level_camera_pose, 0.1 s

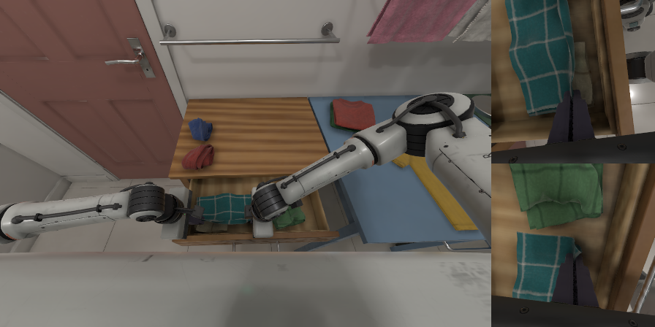R 30 589 157, -9 99 11, 3 11 -99, 2. L -158 577 152, 17 98 12, 3 11 -99, 2. Base. Head 0 56. Camera 1324, 0 83 56, 100 0 0
R508647289491599511503511401002 L461644288517598512503511401002 B500500500 E500500

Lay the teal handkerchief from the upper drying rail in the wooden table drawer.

R508648288491599510503511401003 L461645287517598511502511401003 E500499
